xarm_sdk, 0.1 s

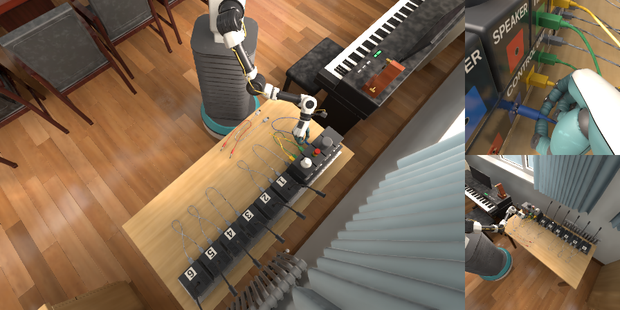R 499 -568 32, 41 -34 -85, -64 -77 0, 0, tips 17 36 106, 19 55 108, 7 43 73, -10 40 65, -22 39 58. Base. Camera 151 -1120 1199, -4 34 -94, 99 12 0
arm.set_servo_cartesian([498.7, -568.4, 32.1, 179.9, -32.0, -39.4])
arm.set_gripper_position(0)
arm.move_thumb(17.4, 35.6, 105.9)
arm.move_index(18.8, 55.0, 107.6)
arm.move_middle(6.7, 43.4, 72.7)
arm.move_ring(-9.9, 40.4, 65.0)
arm.move_little(-21.6, 39.0, 58.5)
base.move(0.0, 0.0, 0.0)

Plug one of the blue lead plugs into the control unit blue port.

arm.set_servo_cartesian([499.2, -568.9, 32.6, 179.9, -32.0, -39.7])
arm.move_thumb(18.5, 42.2, 102.3)
arm.move_index(20.6, 47.3, 103.1)
arm.move_middle(6.7, 43.4, 69.7)
arm.move_ring(-9.9, 40.0, 62.6)
arm.move_little(-20.5, 39.5, 55.8)
base.move(0.0, -0.1, 0.0)
